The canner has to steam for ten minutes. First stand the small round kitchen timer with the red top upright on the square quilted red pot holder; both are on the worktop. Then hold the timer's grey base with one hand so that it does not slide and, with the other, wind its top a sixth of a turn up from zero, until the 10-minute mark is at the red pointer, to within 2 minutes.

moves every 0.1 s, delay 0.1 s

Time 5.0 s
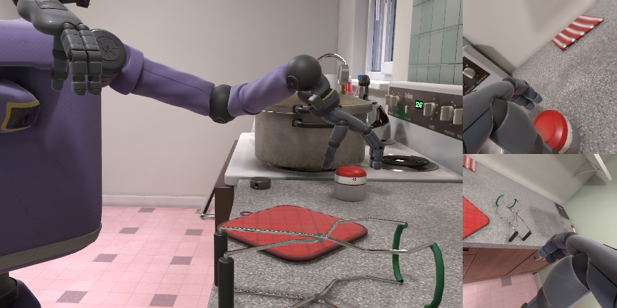C512 R447506397500600500564500423083t517489604i526592607m507592607e379466360 L560549465500600500400500492081t517508605i526411607m507411607e495523525

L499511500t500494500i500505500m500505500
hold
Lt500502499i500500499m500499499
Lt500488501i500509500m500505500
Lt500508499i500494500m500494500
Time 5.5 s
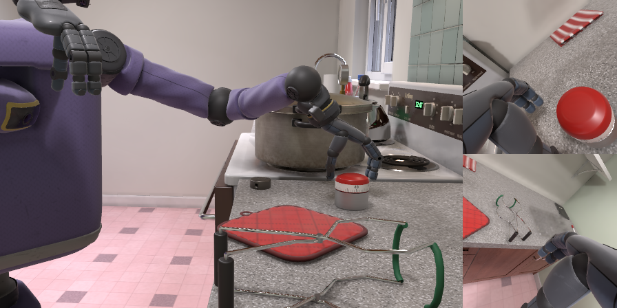C512 R447506397500600500564500423083t517489604i526592607m507592607e379466360 L561553465500600500400500492068t517501606i526417607m507417607e494525525

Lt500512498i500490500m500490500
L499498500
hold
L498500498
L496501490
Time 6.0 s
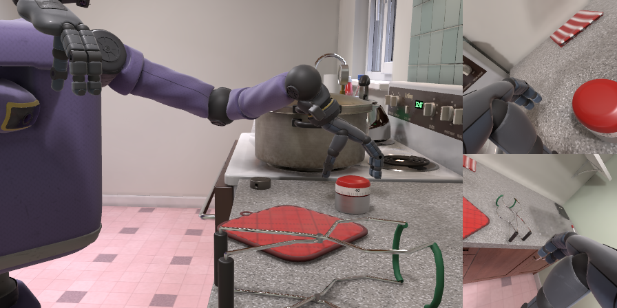C512 R447506397500600500564500423083t517489604i526592607m507592607e379466360 L561553465500600500400500492083t517510604i526408607m507408607e494525525

L495501481
L494501476500499500500
L494500476t500490502i500507500m500507500
L495499480t500491502i500503500m500502500
L496500485500500499500t500482503i500510501m500505501
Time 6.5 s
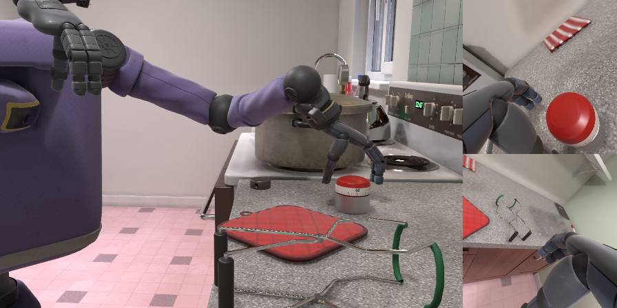C512 R447506397500600500564500423083t517489604i526592607m507592607e379466360 L558553455499600500400499491080t517507605i526411607m507411607e496528516

Lt500496500i500505500m500505500
L498500498i500504500m500504500
Lt500506499i500503499m500503499
Lt500494500i500505500m500502500
L499500499t500489501i500507500m500503500
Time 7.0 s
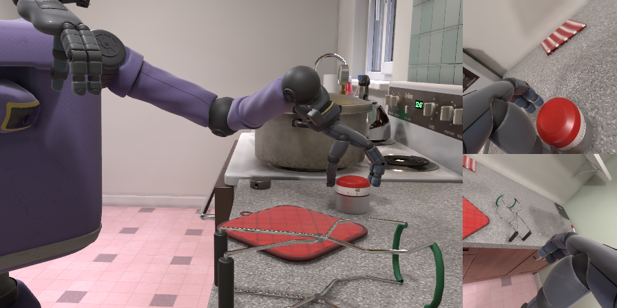C512 R447506397500600500564500423083t517489604i526592607m507592607e379466360 L558554452500600500400500491068t517501606i526417607m507417607e496530513

L497500494t500493500i500504500m500501500
L495500488t500503500i500499500m500498500
L496500486t500509500i500496500m500496500
L498500488t500510499
L499500494t500506499
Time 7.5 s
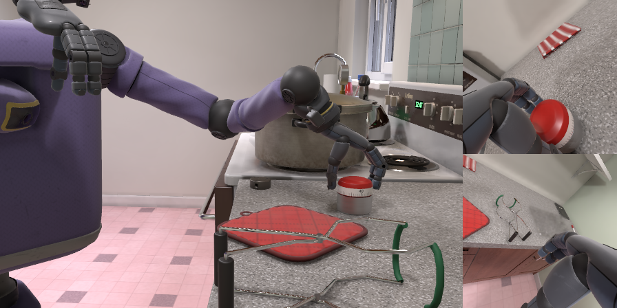C512 R447506397500600500564500423083t517489604i526592607m507592607e379466360 L557554447500600500400500491067t516500606i526418607m507418607e496531509

hold
Lt501500500
hold
L499500500t500493500i500506500m500506500
L500500498t500488500i500511500m500511500
L501500496t500489500i500511500m500511500
L501500497t500493500i500503500
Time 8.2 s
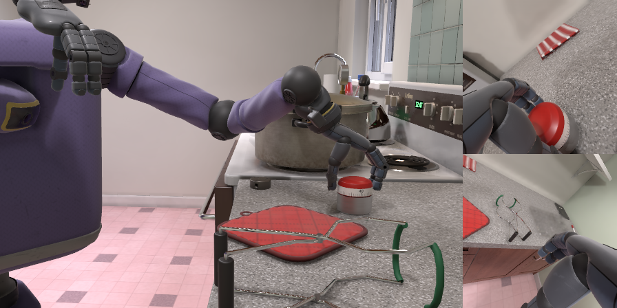C512 R447506397500600500564500423083t517489604i526592607m507592607e379466360 L557554446500600500400500491060t517498606i526422607m507422607e497531507

Lt501489500i500505499m500501499
L499500500t502477499i500513498m500505499
L498498500t503469496i500519496m500509499
L497489500i500520497m500510499
L497480499t503469495i500523496m500513499
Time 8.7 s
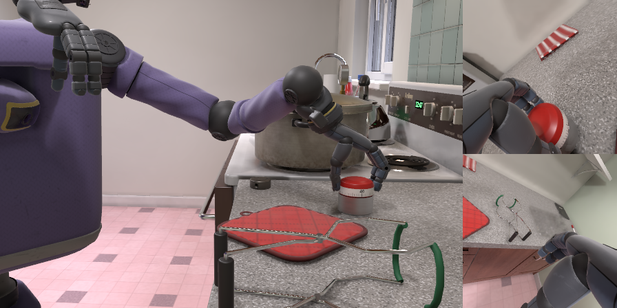C512 R447506397500600500564500423083t517489604i526592607m507592607e379466360 L557553445500600500400500491054t516494606i526424607m507424607e497531506

L497479499
L496484499
L497491500t504469494
L499496500
hold
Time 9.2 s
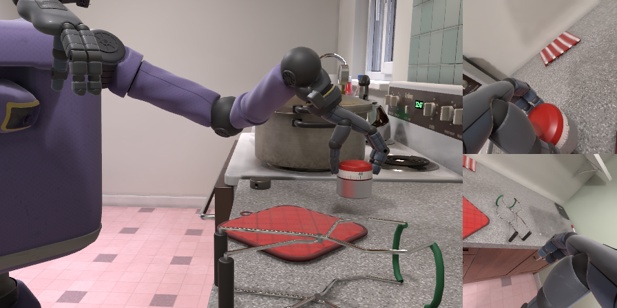C512 R447506397500600500564500423083t517489604i526592607m507592607e379466360 L556546444500600500400500491054t516494606i526425607m507425607e498529505

hold
L485499492500498500500
L470499482500496500500
L460499475500494500500
R499501500 L457499473500492500500
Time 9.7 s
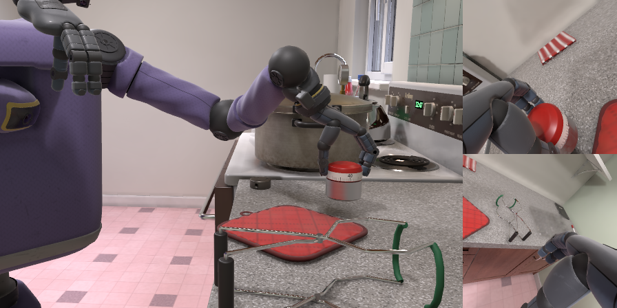C512 R447506397500600500564500423083t517489604i526592607m507592607e379466360 L548545439500600500401500487054t516494606i526424607m507424607e498530502

R502504500502500498500 L461499476500493500500e499503479
R506507500503499496500 L468499480500495500500e509483492
R508508500504499496500 L473499483500496500500e515467499
R510510500505499495500 L474500484500496500500e515463497
R514512499507499493500 L471500483500496501500e513462491
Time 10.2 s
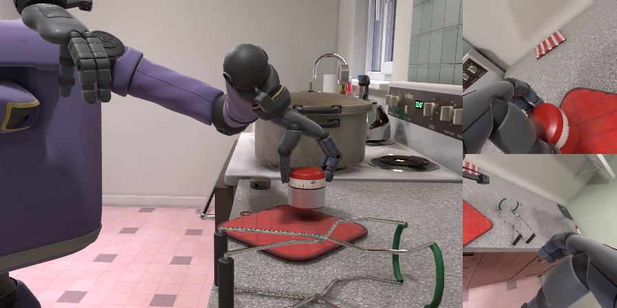C512 R450509397505600505565501424083t517489604i526592607m507592607e379469359 L530545428501600500403501476054t516494606i526424607m507424607e500526494

R518516499509498492500 L468500481500495501500e510463484
R521518499510498490500 L469501482500494500500e506469479
R525522499511498488500 L471505483500495500500e503477478
R528525499513498488500 L476510486500496500500e500487479
R530526499514498487500 L486513492e500491489
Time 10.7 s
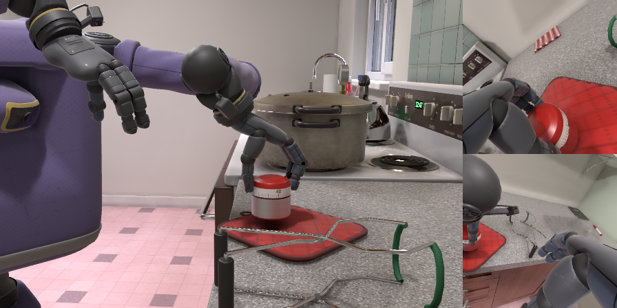C512 R463519396522595523568502426083t517489604i526592607m507592607e379480355 L515547418500600500405500467054t516494606i526424607m507424607e504509486

R530526499513498486500 L494512497t503481498i500514498m500507499e500494496
R530526499513498486500 L498507500t500497500i500502500m500501500e501494500
R530525499514498487500 L499503500t500502500i500498500m500498500e501496500
R530526499514497487500 Lt500503500i500496500m500496500e500499499
R530526500513497486500 L499499501500498501500t500508500i500492500m500492500
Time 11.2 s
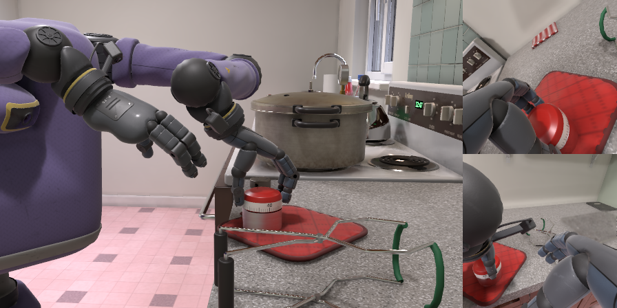C512 R480532396542578546571504430083t517489604i526592607m507592607e380500353 L512551417500600500406500466058t516497606i526423607m507423607e504506483

R529526501513498486500 L499496501500493501500t501515498i500484500m500486500e500492495
R527526504514498487500 L499494501500488500500t501515498i500488500m500488500e500486491
R525526507514498487500 L499492500500485499500t501508498e499487488
R523525512513498487500 L500491501500485500500t500502500e498489487
R520525518512498487500 L500492501500486500500e498487488
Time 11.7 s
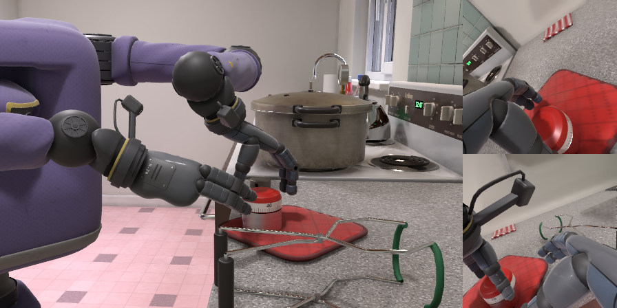C512 R496546398555552565575502434083t517489604i526592607m507592607e382520360 L512548417500600500414500449083t517513603i526409607m507409607e504501479

R518522523510499489500 L499494501500489500500e498487490
R518519525507499493500 L499495500500492500500e499490494
R519513525 L499497500500495500500e499493495
R516510521501500499500 L499499501
R511506516
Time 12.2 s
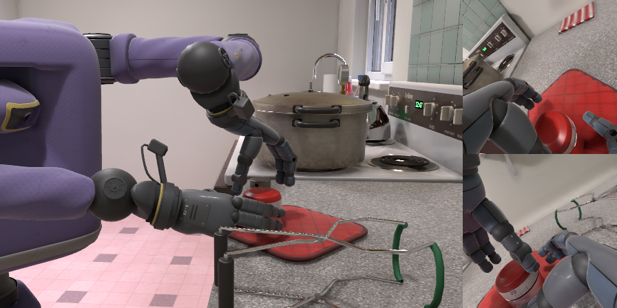C512 R507555410560536572577500436083t517489604i526592607m507592607e390532377 L513546417500600500423500436083t516512604i526408607m507408607e503496475

R505503508
hold
hold
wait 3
R498501501 L499501500
hold
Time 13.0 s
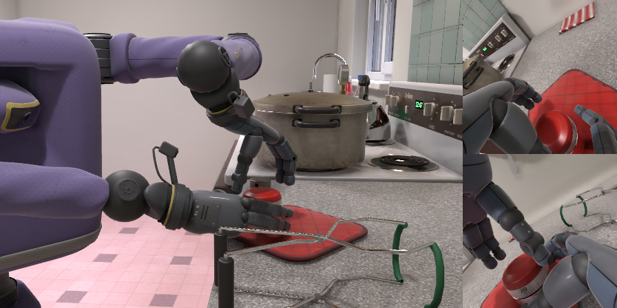C512 R509557412560536572577500436083t517489604i526592607m507592607e393531382 L513545417500600500423500436083t516512604i526408607m507408607e503495475

R498500500
hold
hold
R503503503t500503501i500497500m500497500 L499505500t500494502i500503500m500503500
R507505505t500511501i500488500m500488500 L499509500t500488502i500511500m500511500e499499496
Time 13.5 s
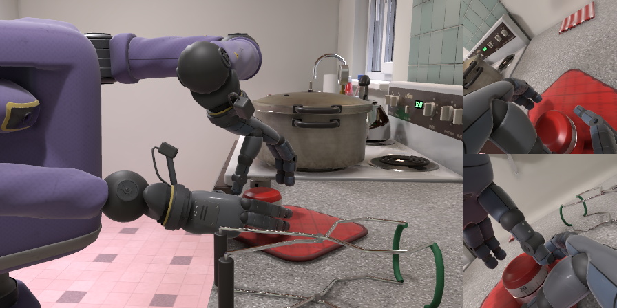C512 R509557412560536572577500436083t517489604i526592607m507592607e393531382 L513546417500600500423500436083t516512604i526408607m507408607e503496475

R505503505t500511501i500488500m500488500 L499511499500499500500t500483502i500511500m500511500e499497496
Rt500513500i500488500m500488500 L498509499t500487500i500511499m500511499e499498496
Rt500511500i500488500m500488500 L498507499t500490500i500511500m500511500e499500497
Rt500512500i500488500m500488500 Lt500505500i500512500m500512500
Rt500508501i500497500m500499500 Lt500494500i500503500m500501500
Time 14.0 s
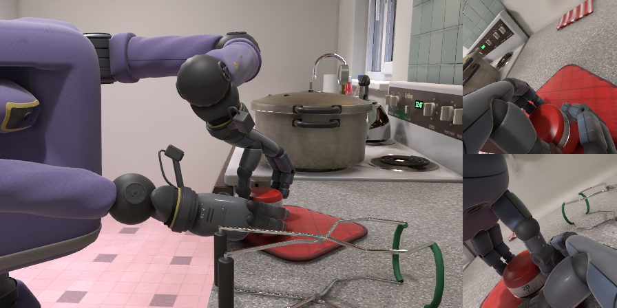C512 R511558414560536572577500436058t517503605i526577607m507577607e395530386 L513550416500600500424500436058t517496606i526422606m507422606e503495474

Rt501520499i500490498m500497499 Lt501479498i500508499m500502499
Rt502532496i500483497m500493499 Lt502466495i500514498m500505500
Ri500480497m500490499 L499500501500501500500t502467494i500519497m500509499
Rt502532495i500478496m500488499 L499500501500507500500t503468494i500522496m500512499e501494504
L499500501500514500500i500523496m500513499e501486506
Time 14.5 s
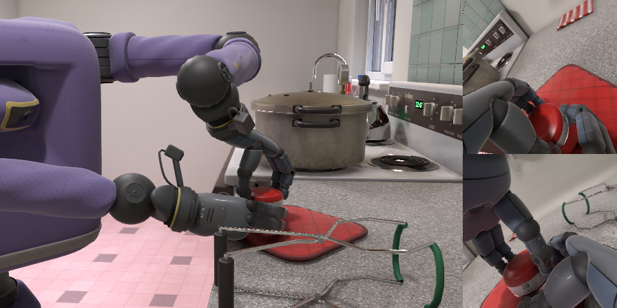C512 R511558414560536572577500436055t517505606i526576607m507576607e395529386 L513550416500600500423500436054t516493606i526423607m507423607e503495474

Rt501532494 L499500501500521500500t502469494e502486511
L499500501500526500500
L499500501500529500500
L499500501500529500500e503495522
L499501501500529500500
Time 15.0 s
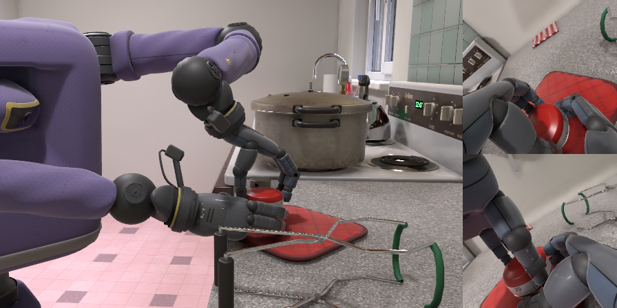C512 R511558414560536571576500436055t517505606i526576607m507576607e395530386 L513550416500600500405500470054t518493606i526423607m507423607e504490481

L498500500500529500500
R499500501 L499500500500529500500
L499500500500528500500
L498500500500524500500
L498500500500518500500
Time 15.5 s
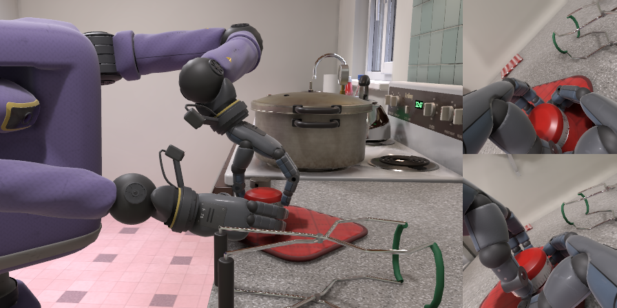C512 R511558413560536571576500435055t517505606i526576607m507576607e395530386 L513550416500600500403500523054t518493606i526423607m507423607e505490494

L498500500500510500500
L498500500499504500500
hold
hold
R498500501t501524497i500483497m500491499 Lt500477496i500517497m500510499
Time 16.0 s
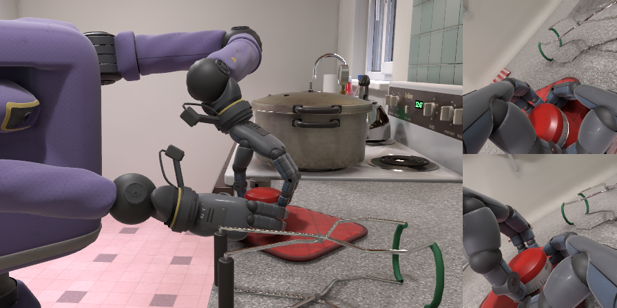C512 R511558413560536571576500435055t517505606i526576607m507576607e395530386 L513550416501600500408501539054t517493606i526423607m507423607e505490499

Rt500508500i500494500m500497500 L498499500t500492500i500506500m500503500
Rt500499500i500501500m500501500 Lt500501500i500499500m500499500
R498500501t500497500i500503500m500503500 L498497500t500503500i500497500m500497500
Rt500496500i500505500m500505500 L498484500500500500500t500504500i500495500m500495500
R497500499t500487499i500517500m500516500 L498469501t500506500
R490495491t500486498i500514500m500514500 L496460504t500512500i500490500m500490500
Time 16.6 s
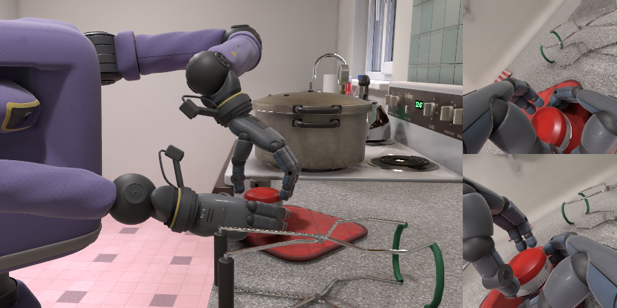C512 R511558414560536572577500436064t517500606i526580607m507580607e395530386 L513546416500600500408500539062t517497606i526419607m507419607e505489499

R483491481t500490498i500509499m500509499 L492458507t500514498i500490500m500490500
R478487474t500497499 L489461509501500500500
R476485473 L489466510t500505499e496484508
R477479474 L490474509
R479474476 L492481506
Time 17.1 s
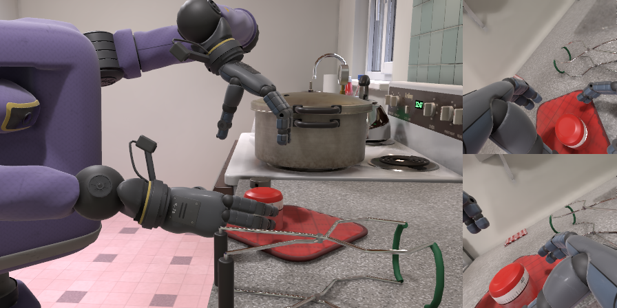C512 R502552402560536571577500436083t517489604i526592606m507592606e386532372 L509525420500600500408500539083t517511604i526409607m507409607e504482504

R483471480 L496490504
R486473485
R490478490
R492485492
R495492496
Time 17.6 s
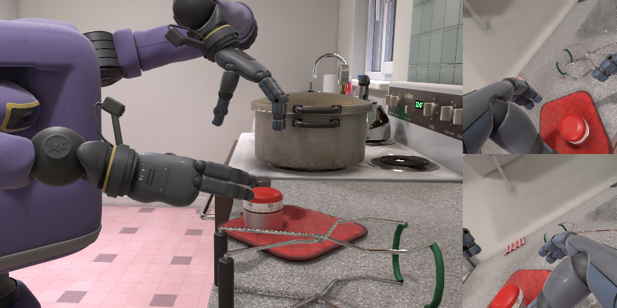C512 R494538394560536572577500436083t517489604i526592606m507592606e378524358 L507522421500600500408500539083t517511604i526409607m507409607e503480505

hold
hold
hold
hold
R499500501
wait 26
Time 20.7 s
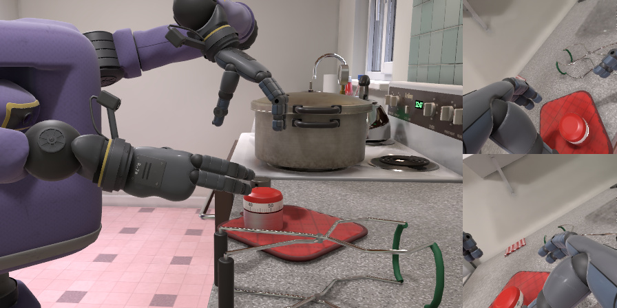C512 R494537393560536572577500436083t517489604i526592606m507592606e377523357 L507522421500600500408500539083t517511604i526409607m507409607e503480505

hold
hold
hold
hold
hold
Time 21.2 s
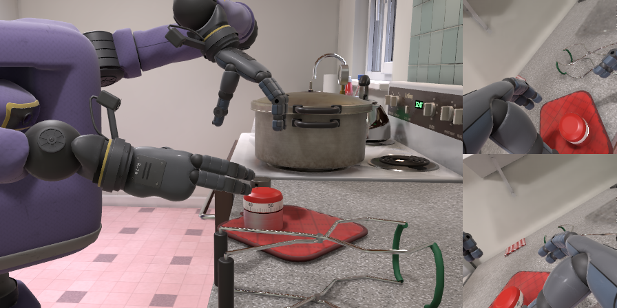C512 R494537393560536572577500436083t517489604i526592606m507592606e377523357 L507522421500600500408500539083t517511604i526409607m507409607e503480505

hold
hold
hold
hold
hold
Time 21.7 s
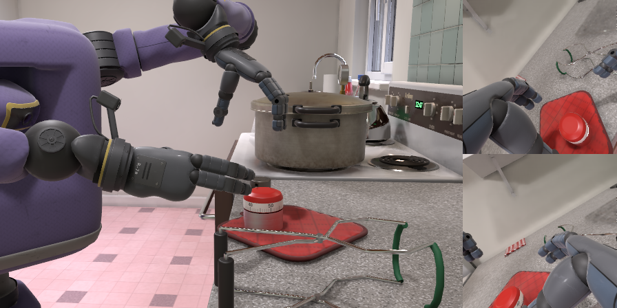C512 R494537393560536572577500436083t517489604i526592606m507592606e377523357 L507522421500600500408500539083t517511604i526409607m507409607e503480505

hold
hold
hold
hold
hold
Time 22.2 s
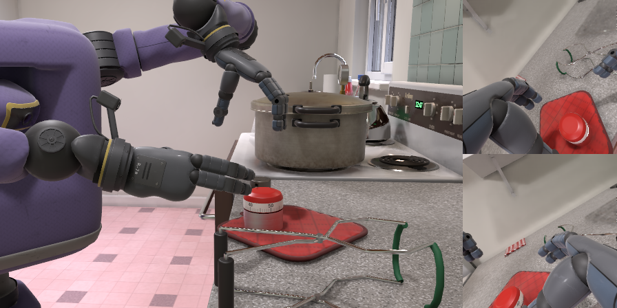C512 R494537393560536572577500436083t517489604i526592606m507592606e377523357 L507522421500600500408500539083t517511604i526409607m507409607e503480505

hold
hold
hold
hold
hold
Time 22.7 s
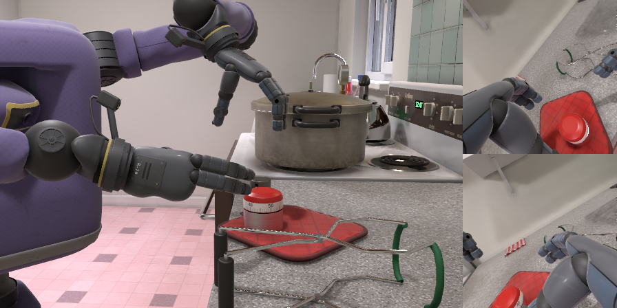C512 R494537393560536572577500436083t517489604i526592606m507592606e377523357 L507522421500600500408500539083t517511604i526409607m507409607e503480505

done
